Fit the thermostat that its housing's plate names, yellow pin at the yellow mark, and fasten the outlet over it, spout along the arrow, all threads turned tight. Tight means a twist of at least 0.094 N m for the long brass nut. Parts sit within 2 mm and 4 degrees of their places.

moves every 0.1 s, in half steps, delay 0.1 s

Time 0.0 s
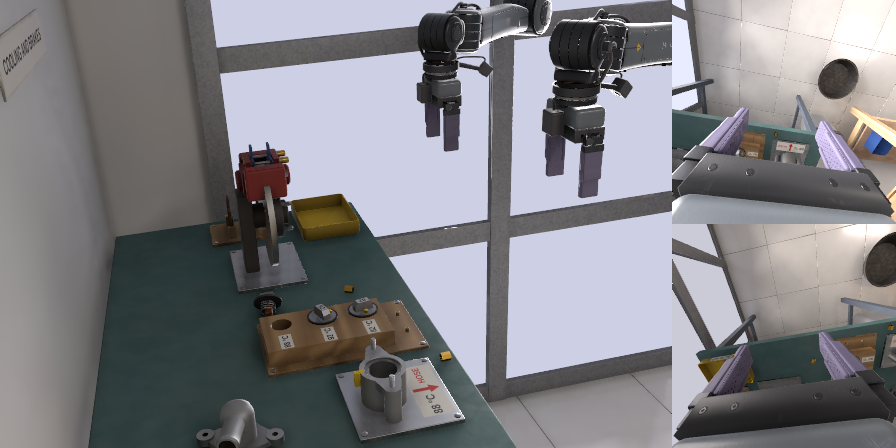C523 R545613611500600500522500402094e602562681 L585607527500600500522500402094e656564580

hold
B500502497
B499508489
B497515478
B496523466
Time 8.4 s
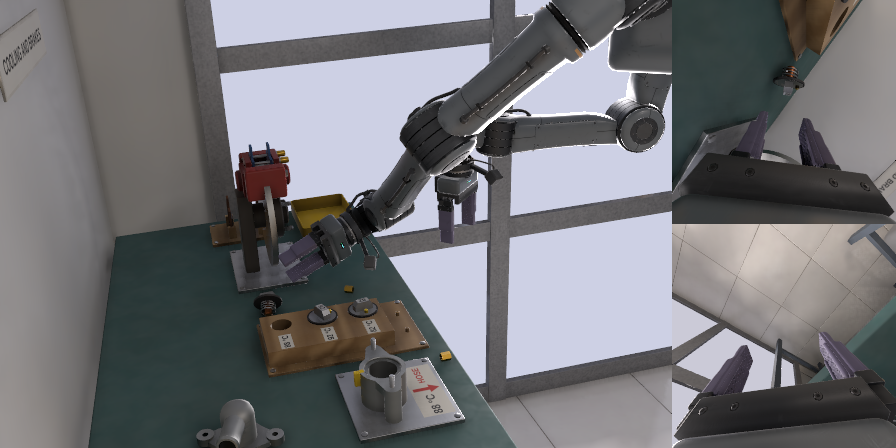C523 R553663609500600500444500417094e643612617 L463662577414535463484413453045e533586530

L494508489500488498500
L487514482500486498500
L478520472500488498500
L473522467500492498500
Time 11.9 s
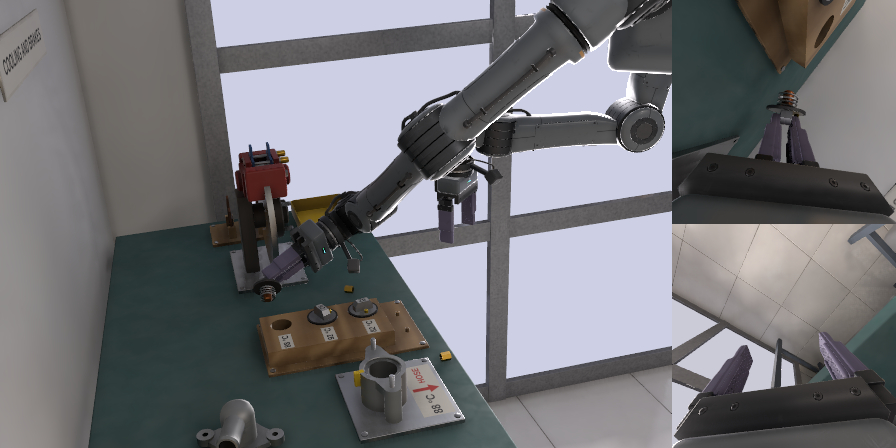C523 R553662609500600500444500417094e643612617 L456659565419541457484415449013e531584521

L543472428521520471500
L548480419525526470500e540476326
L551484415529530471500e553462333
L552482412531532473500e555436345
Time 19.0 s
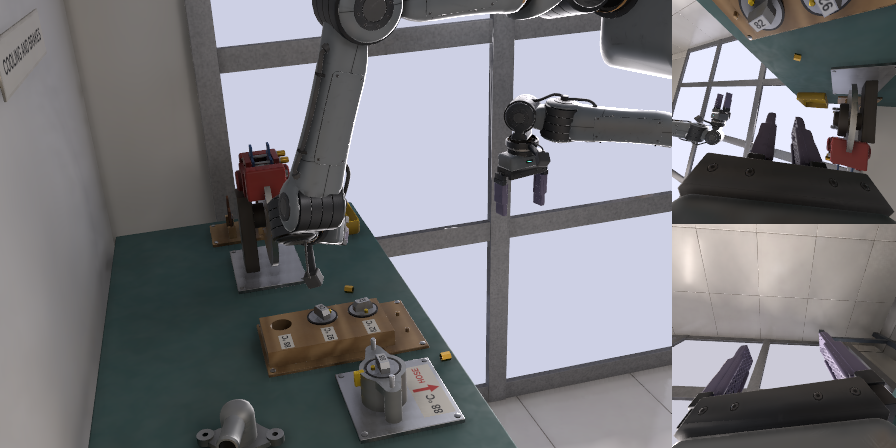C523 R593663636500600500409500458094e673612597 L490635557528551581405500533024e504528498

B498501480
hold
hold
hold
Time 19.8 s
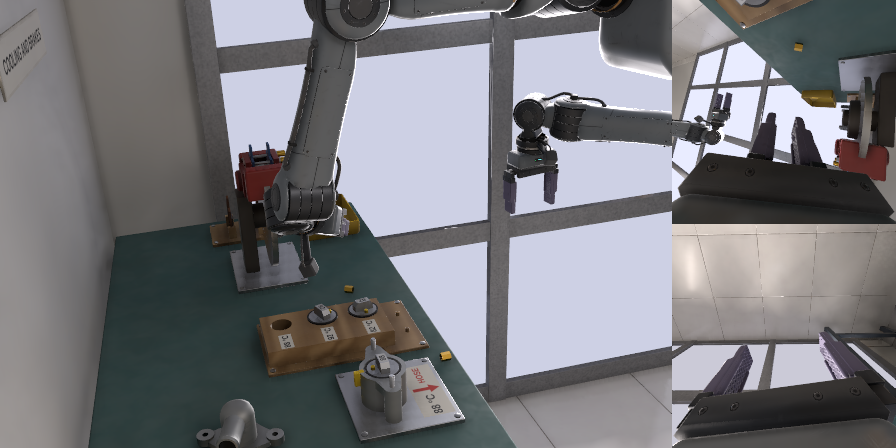C523 R597663638500600500407500462094e676612593 L490635563532552580407499538024e501528506

L483508457500522533500
L475514441498530549509
L469516422496540559500
L464516411497550565505
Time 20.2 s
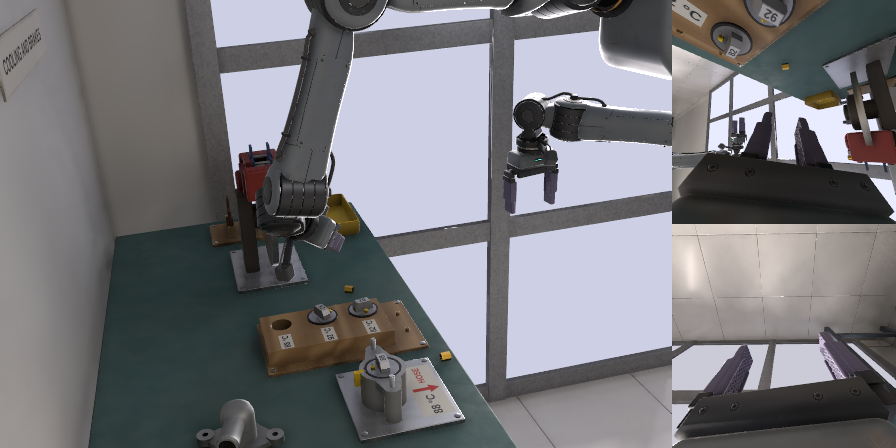C523 R597663638500600500407500462094e676612593 L486637552529562573420473554033e501525507

L461518408495558566500
L461518408494560564505
L461518408492564561500
L462518405491566557505
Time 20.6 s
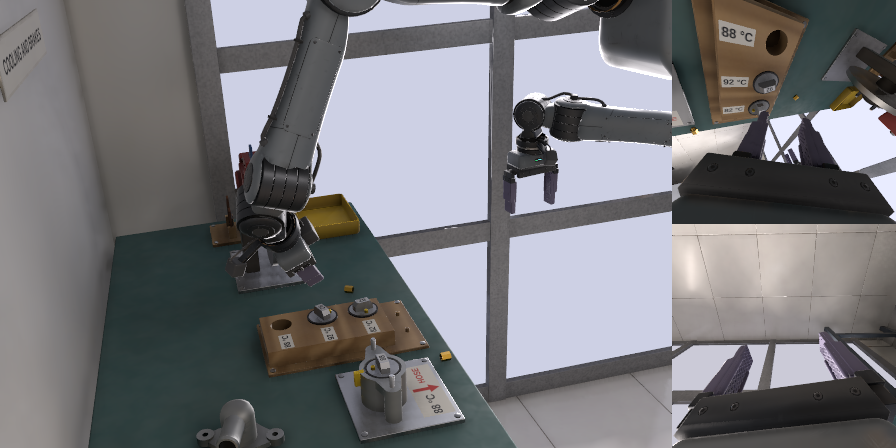C523 R597663638500600500407500462094e676612593 L477641531523578558472448581043e501522509

L462516405489570553500
L462516405487572550505
L461516408486574546500
L462516405484576542505
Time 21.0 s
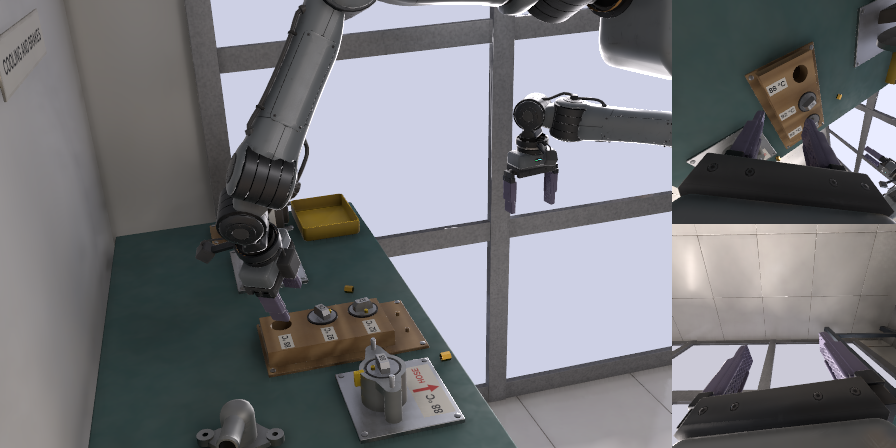C523 R597663638500600500407500462094e676612593 L469645510516590540538457582053e500522510

L462516405483578536500
L462516405482580532505
L462516405480580529500
L461514408478578525504
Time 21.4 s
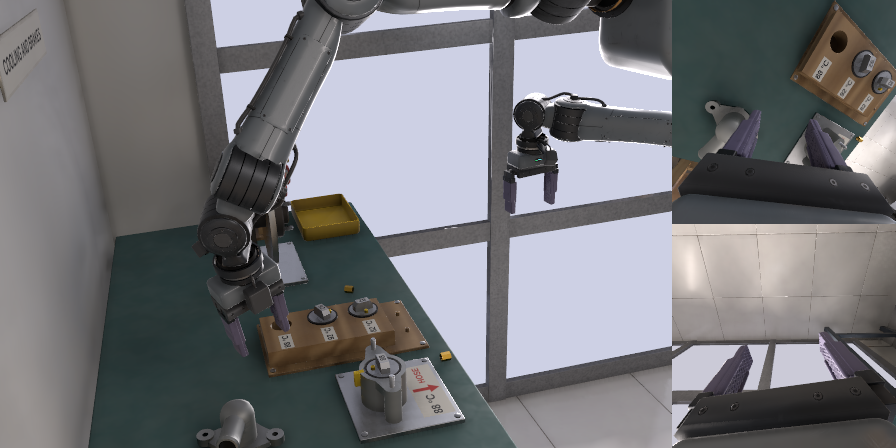C523 R597663638500600500407500462094e676612593 L460648489509598519587483547063e500526510

L467516418480570518500
L471518432482560513500
L481520454486542508500
L490518474492524506500
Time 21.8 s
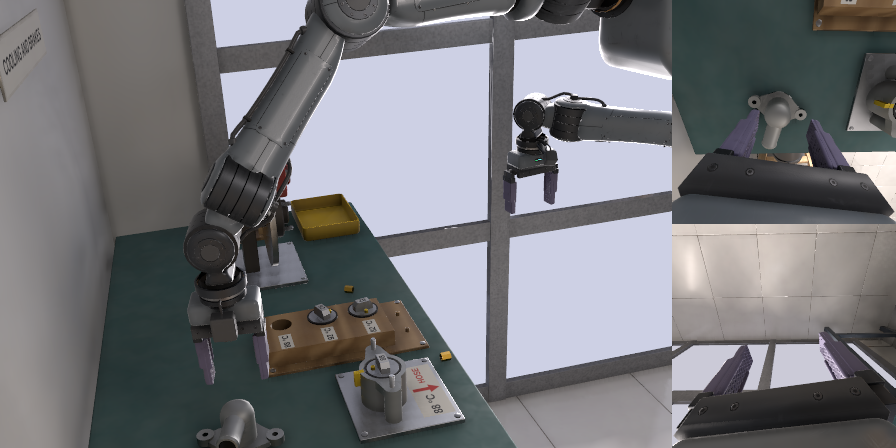C523 R597663638500600500407500462094e676612593 L453652472502600503600498500067e501531507

L495514489
L498510496498504501500
hold
hold
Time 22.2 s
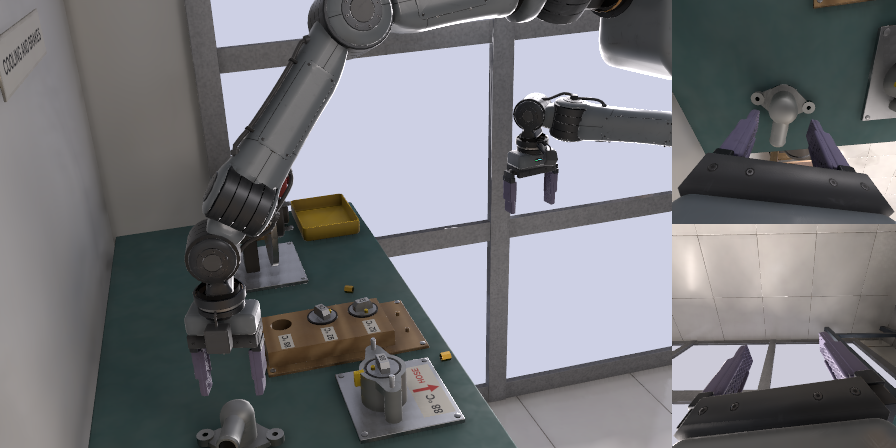C523 R597663638500600500407500462094e676612593 L452655470500600500600500492067e502534505

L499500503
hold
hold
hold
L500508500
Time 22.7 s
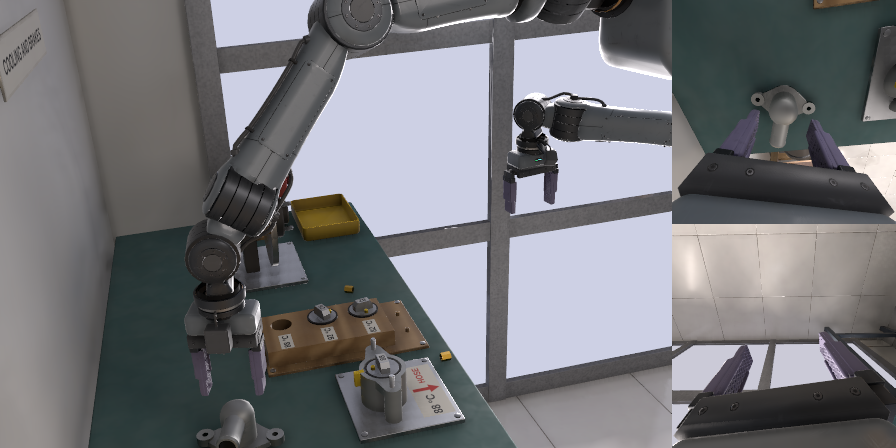C523 R597663638500600500407500462094e676612593 L452655470500600500600500492067e502534505

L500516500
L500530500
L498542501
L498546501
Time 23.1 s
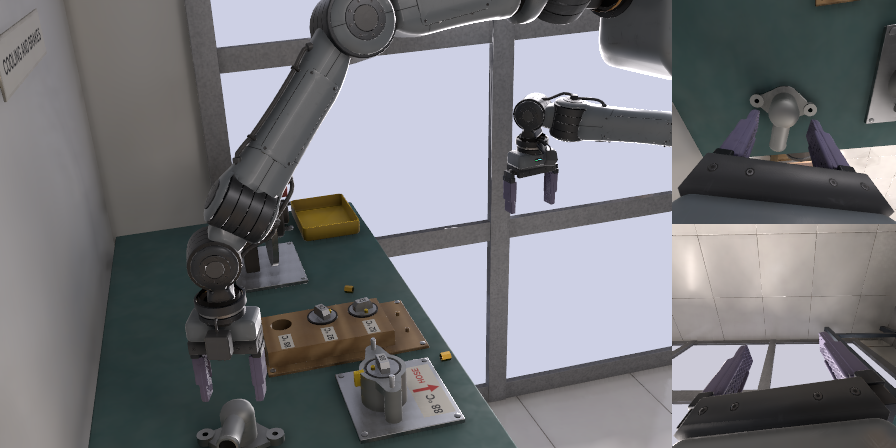C523 R597663638500600500407500462094e676612593 L452659470500600500600500492067e503537502

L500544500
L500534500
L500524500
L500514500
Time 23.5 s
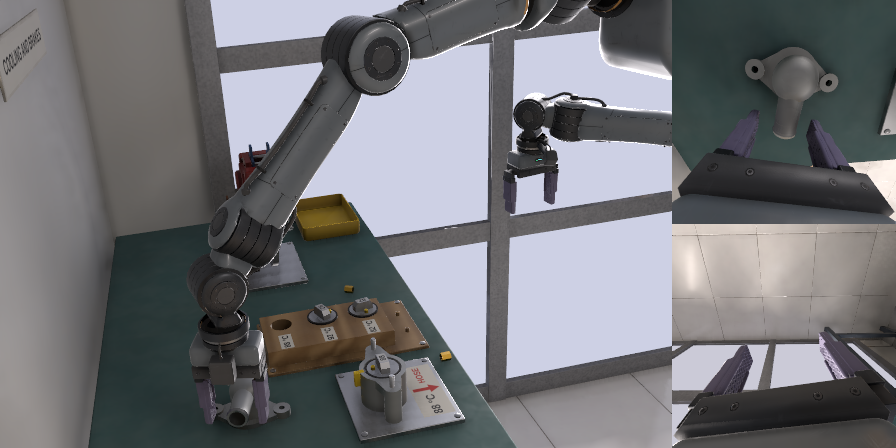C523 R597663638500600500407500462094e676612593 L452668470500600500600500493067e506546498

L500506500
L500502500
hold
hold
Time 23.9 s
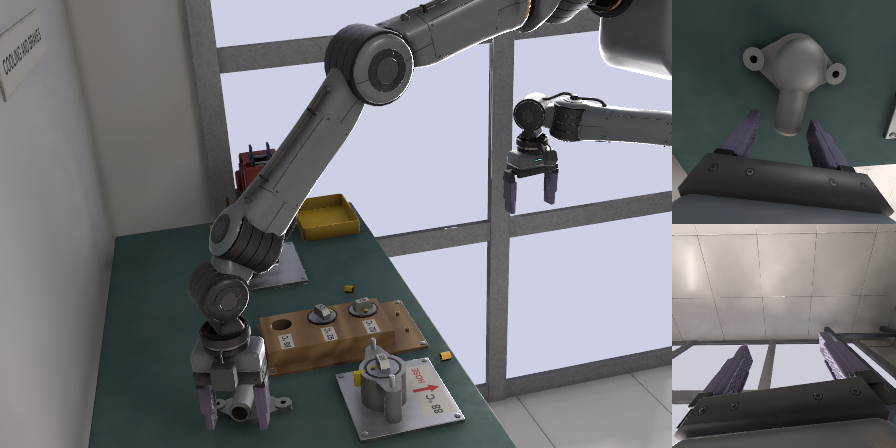C523 R597663638500600500407500462094e676612593 L452670470500600500600500492067e507548498

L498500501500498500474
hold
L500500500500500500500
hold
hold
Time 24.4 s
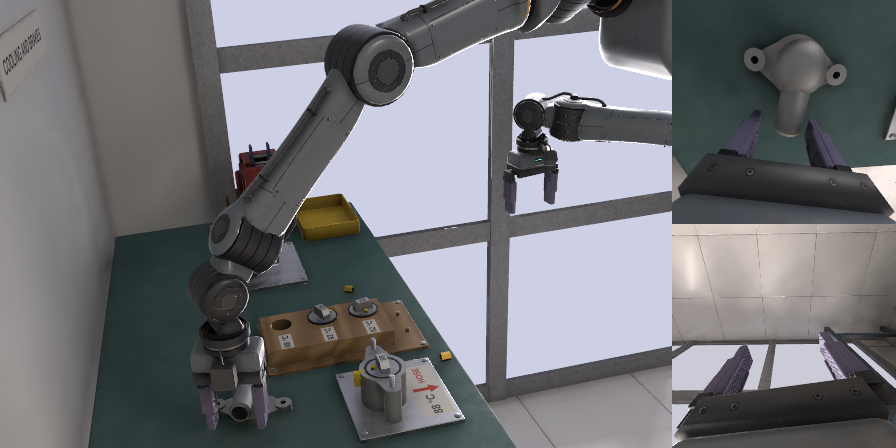C523 R597663638500600500407500462094e676612593 L452670470500600500600500493055e507548498

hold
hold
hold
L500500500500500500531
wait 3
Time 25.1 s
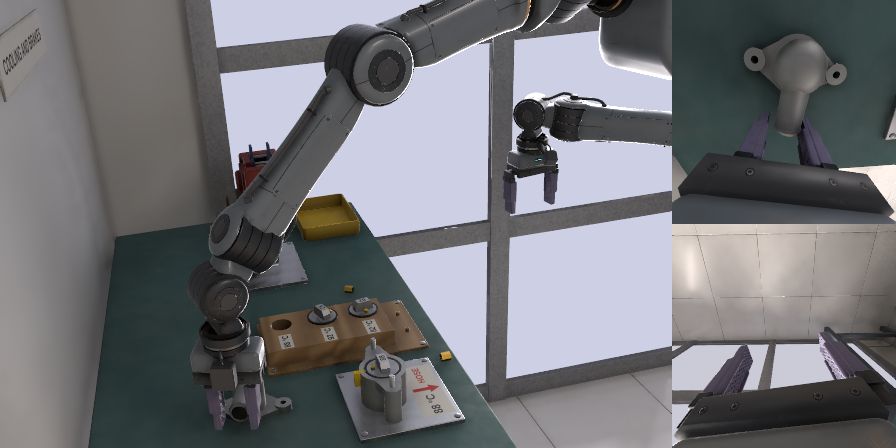C523 R597663638500600500407500462094e676612593 L452670470500600500600500493048e507548498

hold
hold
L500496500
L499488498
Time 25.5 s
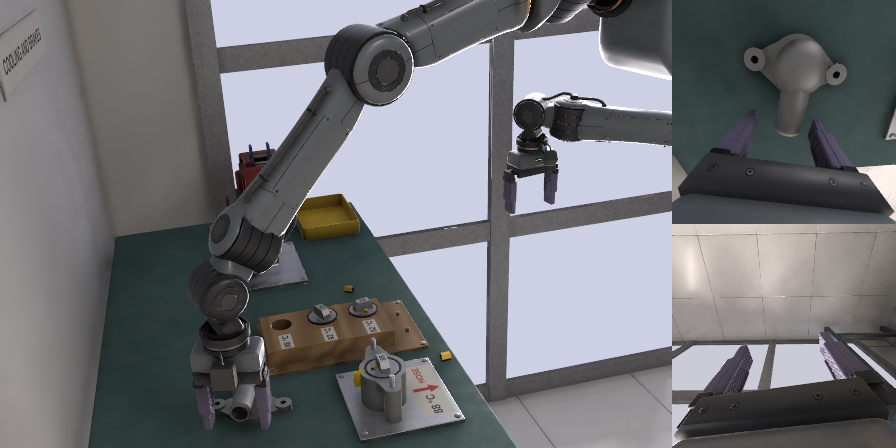C523 R597663638500600500407500462094e676612593 L452670470500600500600500493072e507548498

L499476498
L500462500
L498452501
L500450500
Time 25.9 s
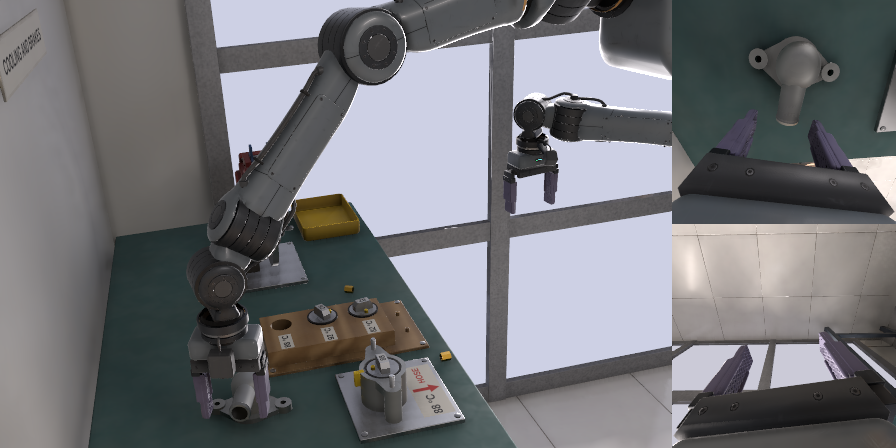C523 R597663638500600500407500462094e676612593 L452663470500600500600500493072e505542499

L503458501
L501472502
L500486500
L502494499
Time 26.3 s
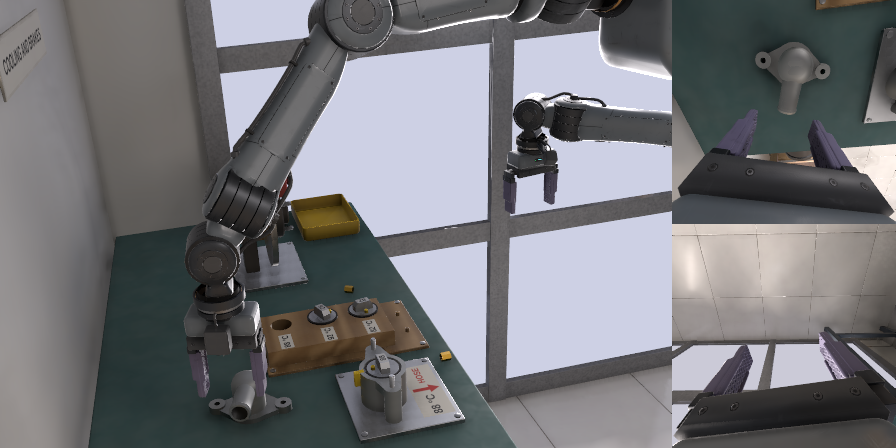C523 R597663638500600500407500462094e676612593 L452655470500600500600500493072e502535504

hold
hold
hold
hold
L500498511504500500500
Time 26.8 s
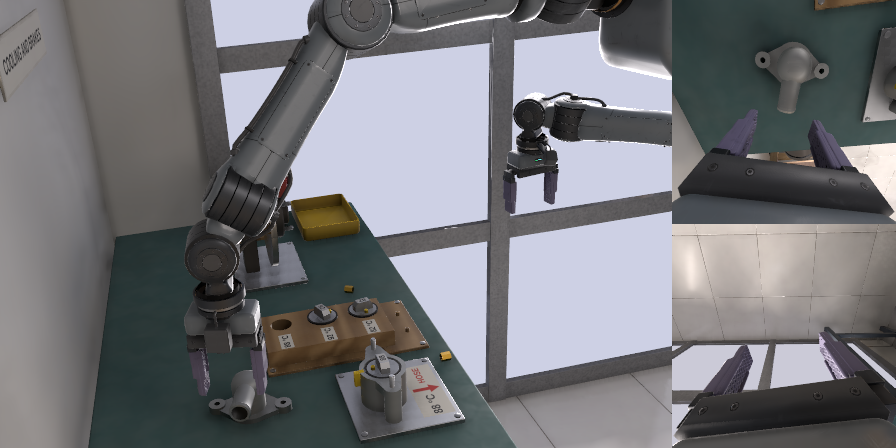C523 R597663638500600500407500462094e676612593 L452655470500600500600500493072e502534505

L502496523508500499497
L504492542513500499500
L506490557517498499500
L506492563519498498500
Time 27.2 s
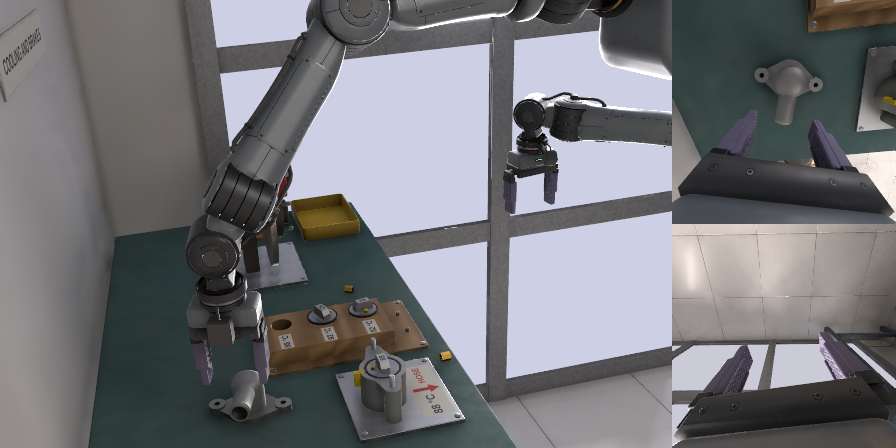C523 R597663638500600500407500462094e676612593 L453654477500600507600500493072e501533506

L507498558519498498500
L504504542513500501500
L503510525509500500500
L500510511
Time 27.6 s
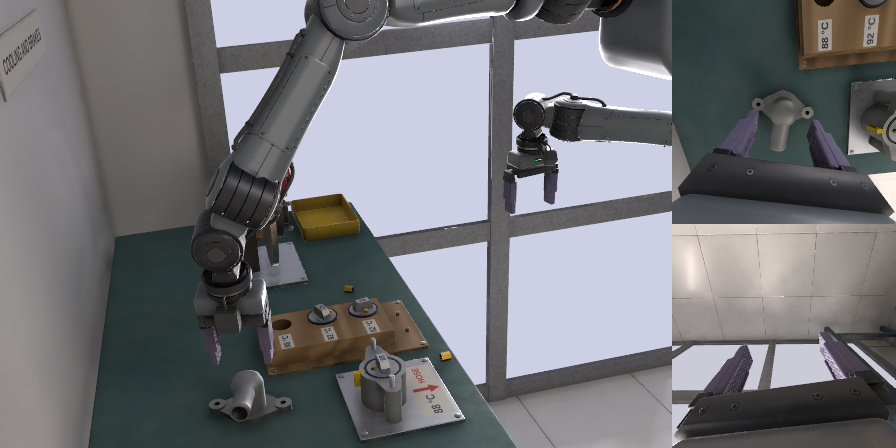C523 R597663638500600500407500462094e676612593 L454654488501598519600501494069e501532507

L501508502
hold
hold
hold
hold
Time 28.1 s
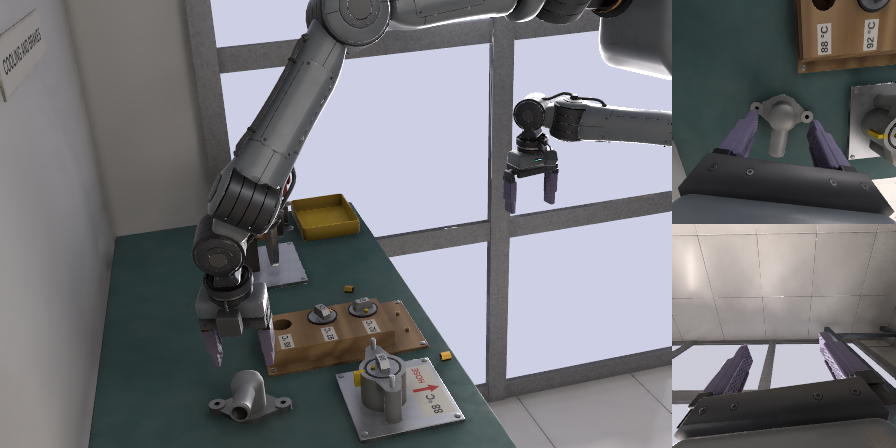C523 R597663638500600500407500462094e676612593 L454655489501598520600500494069e501533506

hold
L500506500
L500516500
L502530499
L501542497
L499546498
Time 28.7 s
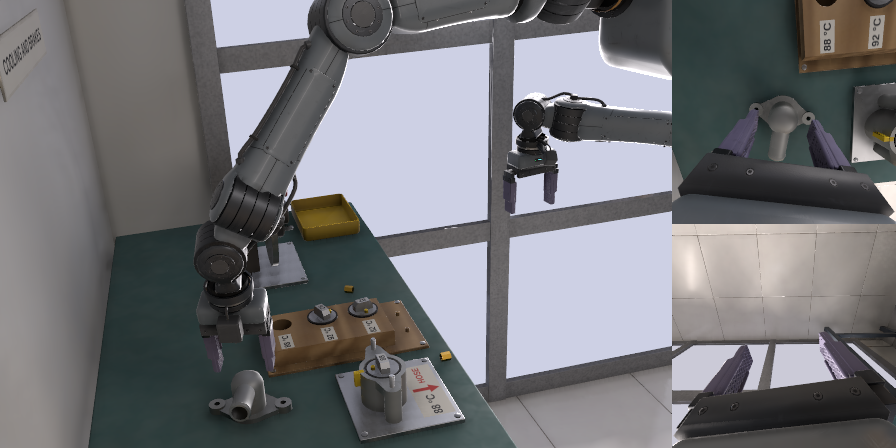C523 R597663638500600500407500462094e676612593 L454659489501598520600500494069e502535504

L500542500
L500534500
L500524500
L500514500
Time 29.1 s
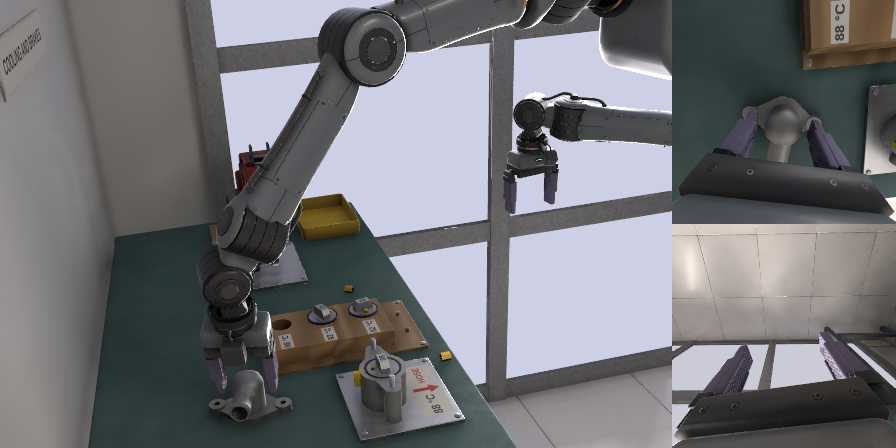C523 R597663638500600500407500462094e676612593 L454668489501598520600500494069e505543499

L498508501
hold
hold
L501500497500500500472
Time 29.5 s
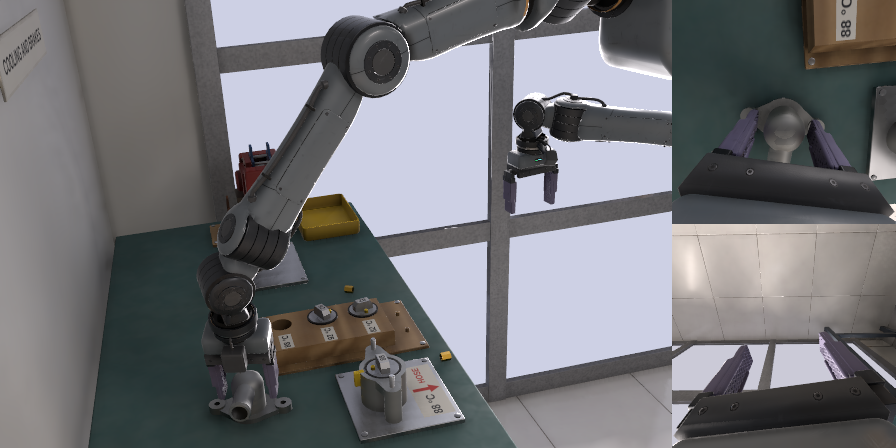C523 R597663638500600500407500462094e676612593 L454670489501598520600500494069e506546499

hold
L500500500
hold
hold
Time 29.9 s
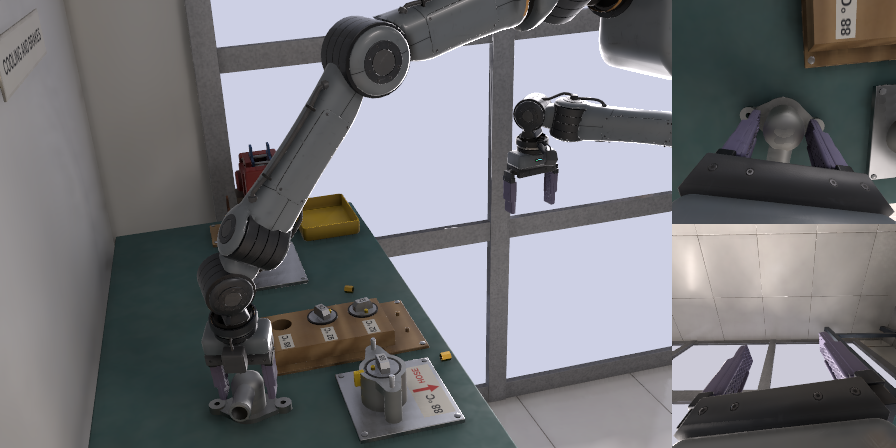C523 R597663638500600500407500462094e676612593 L454670489501598520600500494057e506546499

hold
hold
hold
L500492500
L500482500
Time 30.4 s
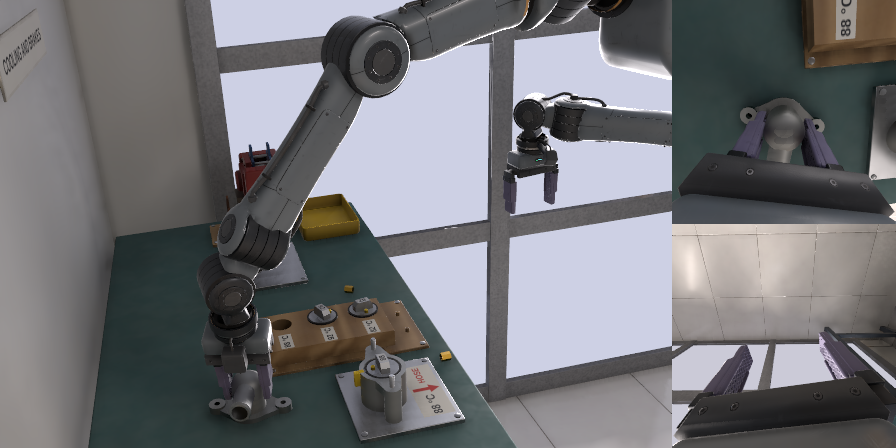C523 R597663638500600500407500462094e676612593 L454670489501598520600500494050e506546499

L504470498497494499500
L513458499497484499500
L531452501497468497500
L551454501496450495500e475428555
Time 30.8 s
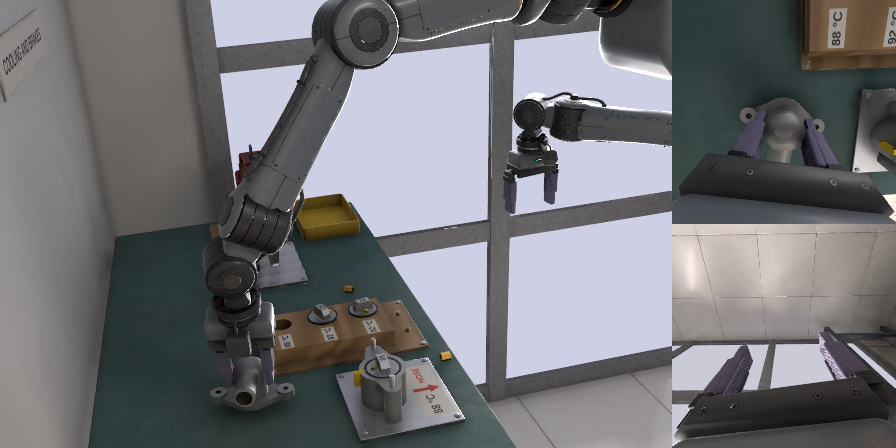C523 R597663638500600500407500462094e676612593 L456663489499598518600500504050e503538502

L570456499494430496500e482426557
L580458497492418497500e488428551
L586460496494412496500
L589460497496410500500
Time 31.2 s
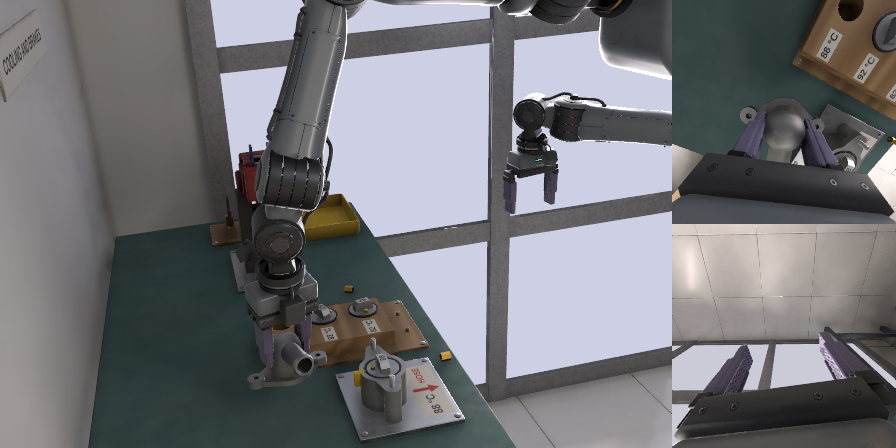C523 R597663638500600500407500462094e676612593 L472653489493599511583500556050e499522514

L589462497496412502500
L587464498499412503500
L585466499501414506500
L581470499503418507500
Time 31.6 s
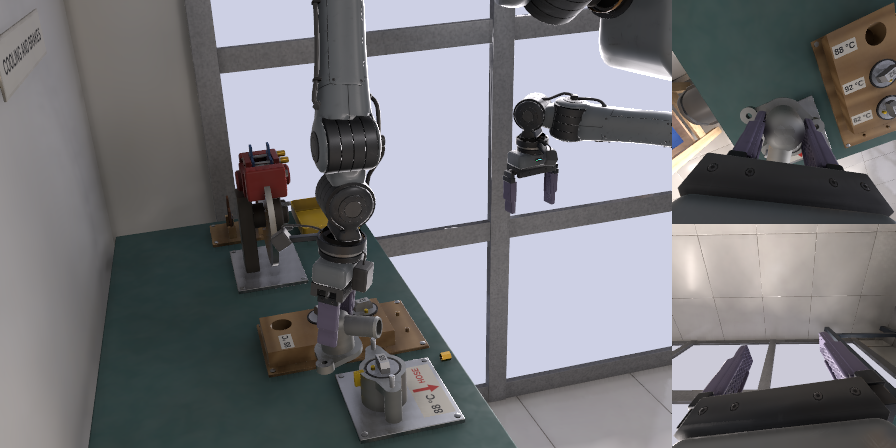C523 R597663638500600500407500462094e676612593 L491644488486599502529502596050e499510521

L567486498502432505500
L550504499502450505500
L530518499502470504500
L515526500501486502500
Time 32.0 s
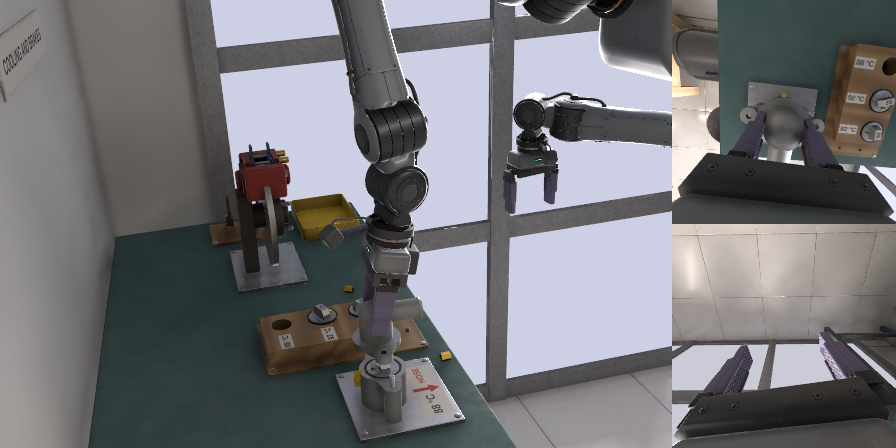C523 R597663638500600500407500462094e676612593 L505643488481598496482500598050e500506521

L503520501
L498510501
L498504501499500498500
hold
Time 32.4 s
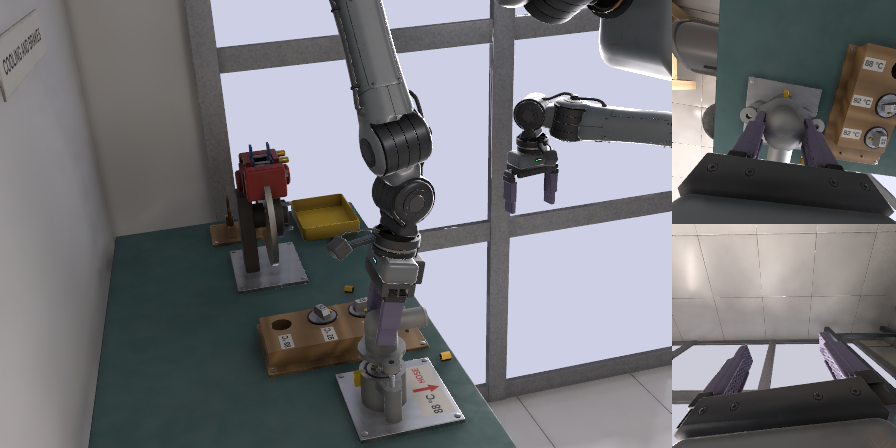C523 R597663638500600500407500462094e676612593 L505646488480598496479500598050e500510518

L500498500
hold
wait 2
L500502500
L500504500
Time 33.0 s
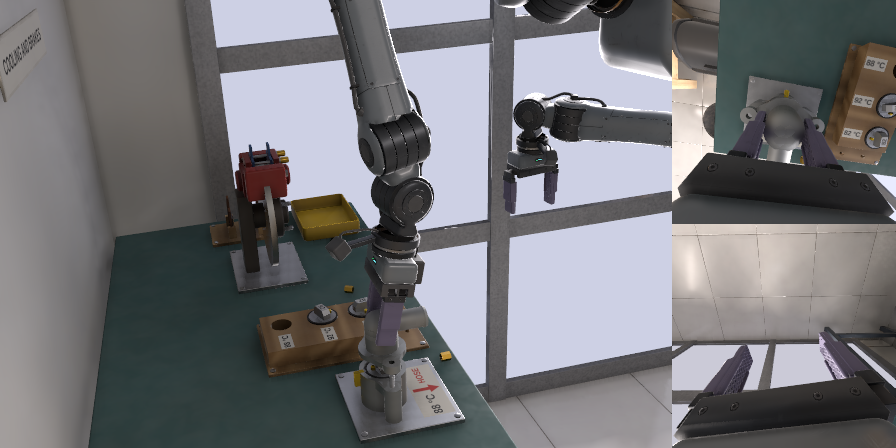C523 R597663638500600500407500462094e676612593 L506646488481598495479501598050e500510518

L498506501
L498508501
L500508500
L499508498
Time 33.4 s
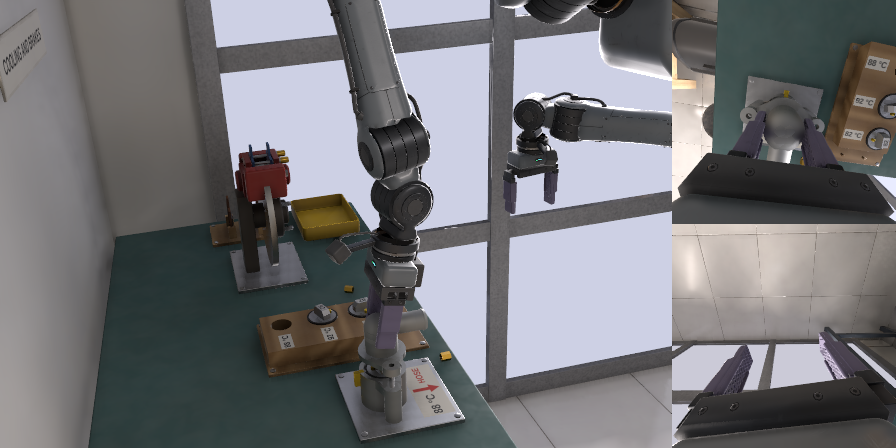C523 R597663638500600500407500462094e676612593 L505648488481598495479500598050e500511517

L499510498
L500510500
L500510500
L500510500
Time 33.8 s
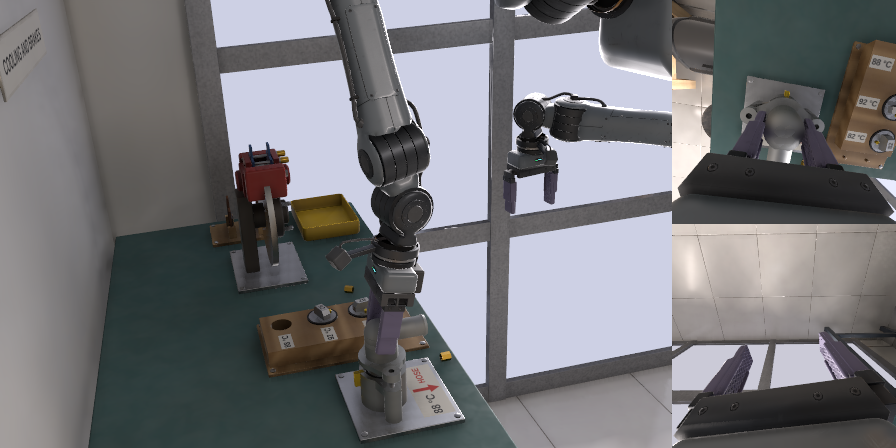C523 R597663638500600500407500462094e676612593 L505650488481598495479501598050e500513516

L500510500
L500510500
L500510500
L500508500
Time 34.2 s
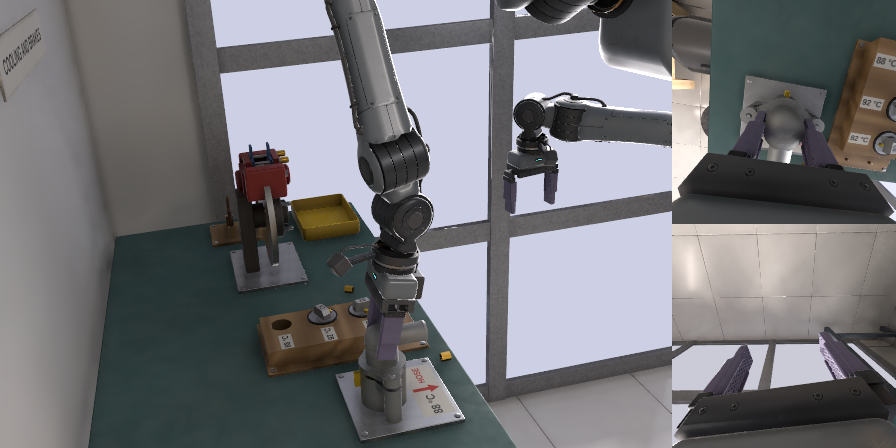C523 R597663638500600500407500462094e676612593 L505653488481598495479501598050e500515514

hold
L500500500
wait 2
L500502500500500500513
hold
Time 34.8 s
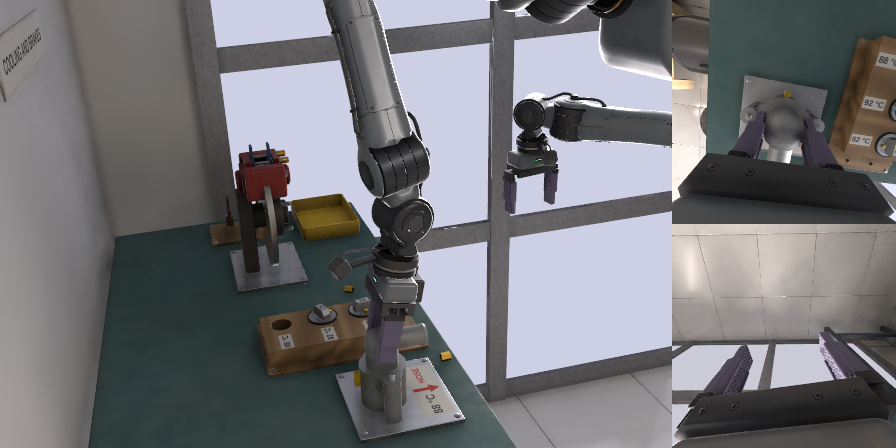C523 R597663638500600500407500462094e676612593 L505654488481598495479500598050e500516514

hold
hold
L500500500
hold
L500496500
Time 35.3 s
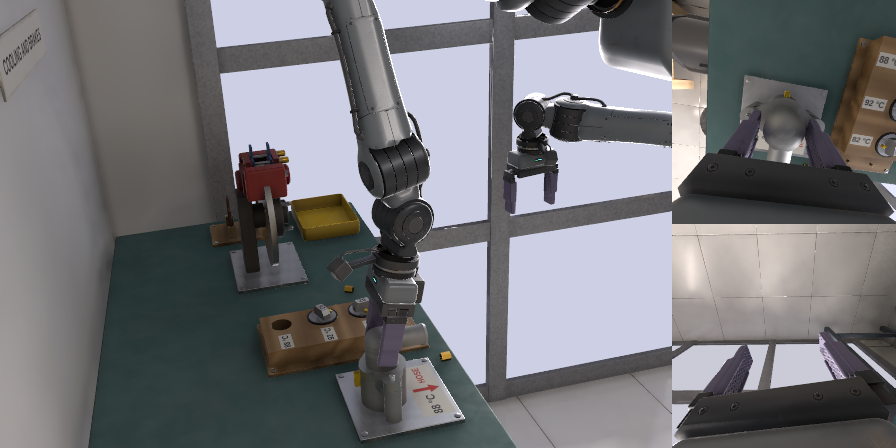C523 R597663638500600500407500462094e676612593 L505654488481598495479500598063e500516514

L500488500
L500476500
L500462500
L500452500e500468533
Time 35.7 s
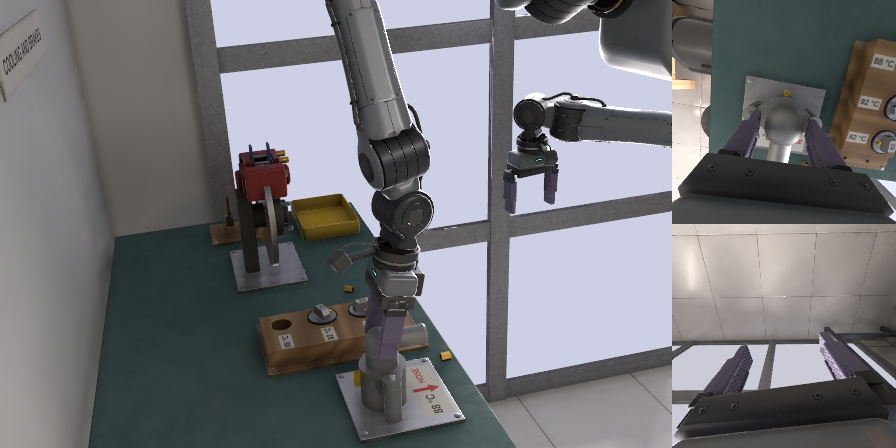C523 R597663638500600500407500462094e676612593 L505650488481598495479500598063e500513515

L500448500
L500456500
L500468500
L500482500
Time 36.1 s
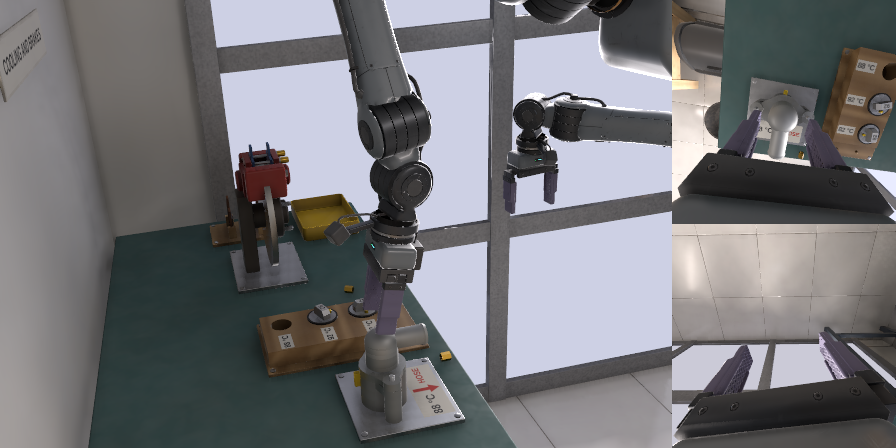C523 R597663638500600500407500462094e676612593 L505640488481598495479500598063e500506522

L500492500
hold
hold
hold
R500496500 L500496500
